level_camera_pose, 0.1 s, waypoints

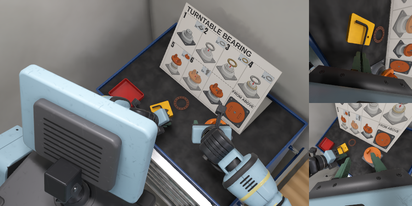R 104 1130 487, -4 77 64, 100 6 -1, 60. L -29 1298 567, 42 85 31, 83 -50 25, 4. Base. Camera 1332, -5 89 45, 100 6 0
R526783372496577564600506499060 L493825392542585531583450525004 B500500500

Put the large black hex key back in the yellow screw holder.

L493825392542585531583450525000
